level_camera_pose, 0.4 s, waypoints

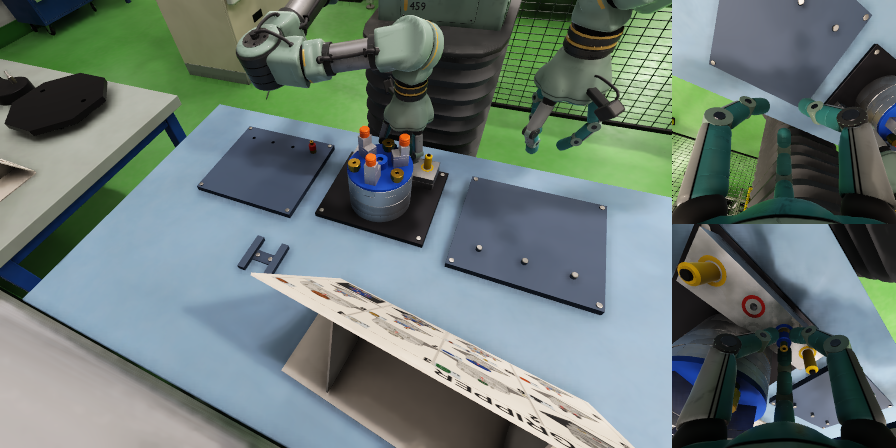R 99 533 586, 0 100 0, 99 0 -16, 15, tips 0 -15 145, 13 8 146, -14 9 146. L 306 412 466, 0 100 0, -83 0 -56, 39, tips 0 28 147, 24 -14 147, -24 -14 147. Base. Camera 590, -8 79 60, 99 10 0
R525633397500600500599500484015t500500500i500500500m500500500 L577603366500600500417500444039t500500500i500500500m500500500 B500500500

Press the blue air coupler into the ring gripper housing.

R525633396500600501599500484021t500497500i504502499m498501499 B500499500
